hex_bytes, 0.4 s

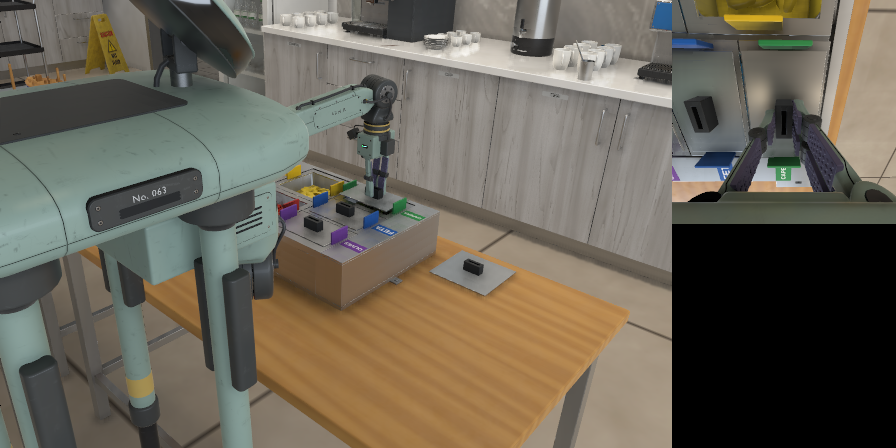R 107 594 1407, 0 100 1, 67 -1 74, 19. Base. Camera 750, 1 44 90, 100 -2 0

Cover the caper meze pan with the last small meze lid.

804801896800800800FFF800800800
